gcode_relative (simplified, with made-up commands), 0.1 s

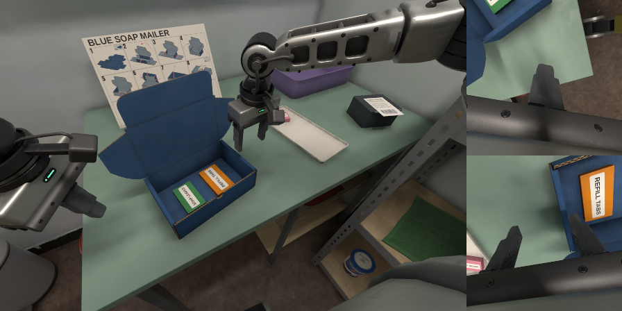R 457 -199 118, 5 1 -100, -26 96 -1, 65. L 341 129 163, 6 -17 -98, -90 42 -13, 0. Base. Head -20 46. Camera 116 -28 450, 66 -24 -72, -34 -94 0

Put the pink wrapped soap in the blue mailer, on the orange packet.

T1 G91 G1 X12.1 Y-24.8 Z-0.1 A0.3 B-1.8 C-2.1 S74.0
T2 G91 G1 X0.0 Y0.0 Z0.0 A0.0 B0.0 C0.0 S0.3
